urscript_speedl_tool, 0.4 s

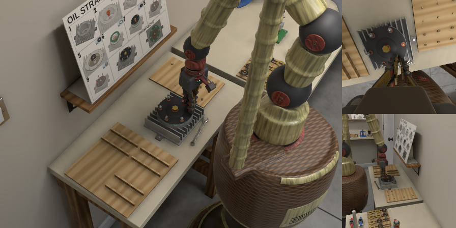R 105 1240 1078, 0 100 0, 72 0 69, 6. Camera 1329, 2 77 64, 100 -3 0

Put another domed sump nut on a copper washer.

speedl(in_tool([0.002, 0.000, 0.000, 0.00, 0.00, 0.07]), a=5)
rq_move(255)
